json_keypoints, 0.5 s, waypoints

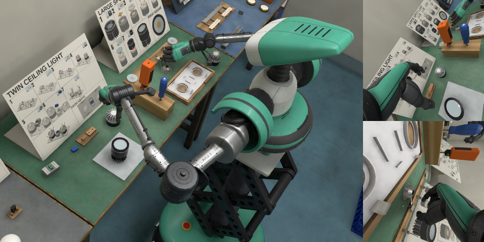R 574 -191 54, 79 -1 -61, 2 100 1, 17, tips 15 25 124, 15 69 126, 6 43 74, -10 40 66, -21 39 60. L 447 322 222, 1 0 -100, -81 58 -1, 83, tips 15 2 125, 24 -95 125, 7 -96 125, -10 -41 66, -21 -39 59. Base. Camera -141 1099 1384, 25 -59 -77, -80 -57 18
{"right": {"points": [478.9, -189.8, 127.4, 573.2, -209.6, 53.6, 574.0, -172.8, 54.0], "thumb": [15.0, 24.5, 124.3], "index": [15.4, 69.3, 125.6], "middle": [6.1, 43.4, 74.4], "ring": [-9.7, 40.1, 66.2], "little": [-21.2, 39.0, 59.5]}, "left": {"points": [446.3, 321.7, 341.8, 405.4, 351.4, 221.4, 489.1, 291.8, 222.1], "thumb": [14.8, 2.3, 124.6], "index": [24.1, -95.1, 125.1], "middle": [6.6, -95.9, 125.0], "ring": [-10.1, -40.5, 66.3], "little": [-21.0, -39.2, 59.3]}, "base": [0.0, 0.0, 0.000]}

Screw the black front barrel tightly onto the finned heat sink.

{"right": {"points": [506.7, -188.8, 92.7, 601.0, -210.9, 19.6, 602.8, -174.3, 20.0], "thumb": [14.8, 24.3, 124.0], "index": [14.9, 69.3, 124.8], "middle": [5.9, 43.4, 74.9], "ring": [-9.8, 39.6, 65.8], "little": [-20.8, 39.1, 59.2]}, "left": {"points": [446.3, 321.5, 341.8, 405.4, 351.2, 221.4, 489.0, 291.7, 222.1], "thumb": [14.8, 2.2, 124.6], "index": [24.2, -96.0, 125.1], "middle": [6.5, -95.9, 125.2], "ring": [-10.1, -40.1, 65.8], "little": [-21.5, -39.5, 58.9]}}
